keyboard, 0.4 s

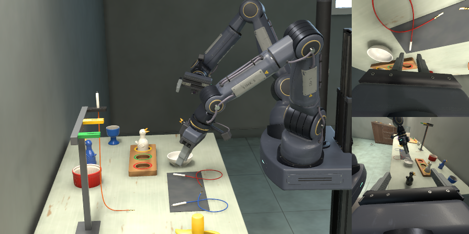R 52 556 2116, -17 19 -97, -96 -26 12, 110. L 3 652 1679, -42 89 17, -37 0 -93, 34. Camera 715, -1 29 96, 100 3 0

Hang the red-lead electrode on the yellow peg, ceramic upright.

L> a12 f30 w5 x5
